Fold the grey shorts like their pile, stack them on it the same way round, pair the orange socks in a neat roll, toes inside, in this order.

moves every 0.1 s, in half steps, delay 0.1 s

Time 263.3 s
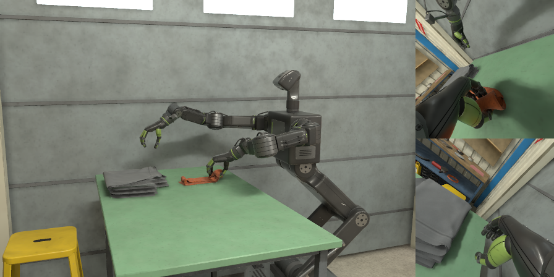C509 R426590747483598495405482473040t515519625i521574626m504574625r487575622l472576609e512565807 L511622722472596508591529472018t516464622i521433624m504429624r488431622l473429609e558571635

Lt500496500i500504500m500503500r500504500l500504500
Lt500502501i500502500l500504500
Lt500503501r500504500l500504500
Lt500503501i500501500
Lt500503501i500500501
Lt500503502m500499501
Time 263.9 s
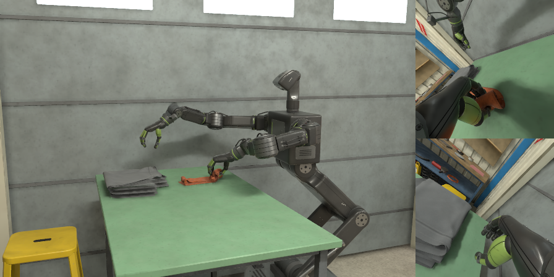C509 R426590747483598495405482473040t515519625i521574626m504574625r487575622l472576609e512565807 L511622722471595509591530472015t515464622i521435625m504433624r488436622l473434609e558571635

Lt500503501r500501499l500501500
Lm500500501r500502500
Lm500501500r500502500l500502500
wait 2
L502496499499498498500
L500492500498496497500
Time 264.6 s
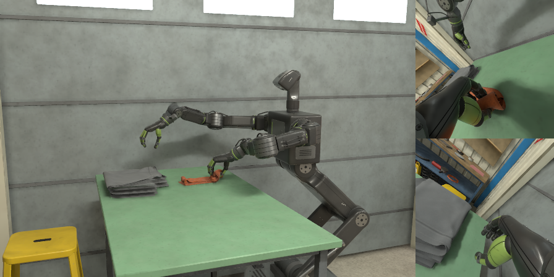C509 R426590747483598495405482473040t515519625i521574626m504574625r487575622l472576609e512565807 L511622722471595509591530472019t515468624i521435626m504432625r488438622l473437609e558571635

L498490501500494496500
L498490501499494494500e490484511
L497488499499494494500e490478511
L496488500499490494500e488482512
L493488500499484491500t500501500
